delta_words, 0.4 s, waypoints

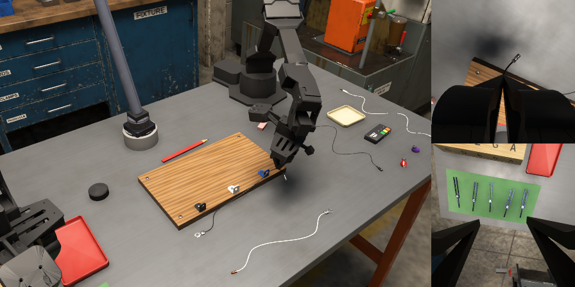R -259 458 277, -6 100 0, 65 4 76, 66. L 161 617 710, -19 97 11, -50 0 -87, 0. Camera 683, 1 61 79, 100 -1 0

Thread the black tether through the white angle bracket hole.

R down 1 tipaway 0 L left 3 up 55 near 7 ccw 23 open 1
